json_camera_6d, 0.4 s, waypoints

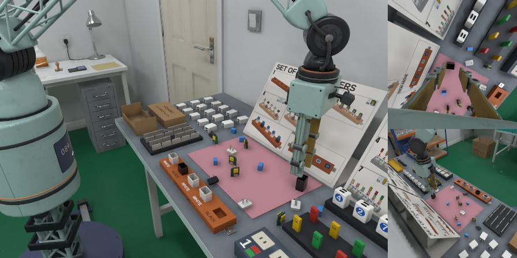R 296 93 771, 2 89 45, -66 36 -66, 47. Base. Camera 536, -5 -89 -45
{"arm": {"position": [0.296, 0.093, 0.771], "rotation": [0.751, 0.283, -0.596, -0.659, 0.355, -0.662], "gripper": 0.047}, "base": [0.000, 0.000, 0.000]}

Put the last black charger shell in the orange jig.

{"arm": {"position": [0.307, 0.109, 0.781], "rotation": [0.762, 0.259, -0.594, -0.645, 0.377, -0.664], "gripper": 0.047}, "base": [0.000, 0.000, 0.000]}
